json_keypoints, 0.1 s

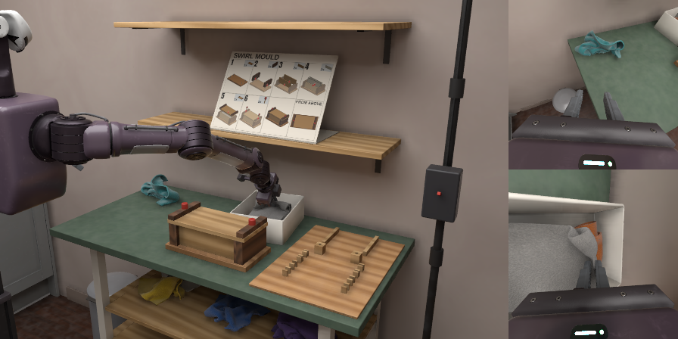R 765 -416 946, 66 8 -75, 74 9 66, 8. L 519 295 1048, 63 -33 -71, -46 -89 0, 39. Base. Camera -702 -1145 1588, 84 46 -30, 48 -88 0
{"right": {"points": [685.9, -425.3, 1035.9, 754.4, -417.3, 936.7, 775.5, -414.6, 955.5]}, "left": {"points": [444.2, 334.6, 1132.5, 505.5, 268.8, 1047.7, 533.0, 321.2, 1047.6]}, "base": [0.0, 0.0, 0.000]}

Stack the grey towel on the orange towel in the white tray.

{"right": {"points": [690.9, -424.9, 1026.7, 763.6, -416.2, 930.9, 781.7, -414.0, 948.0]}, "left": {"points": [444.0, 334.6, 1132.5, 505.4, 268.7, 1047.8, 532.9, 321.1, 1047.7]}}
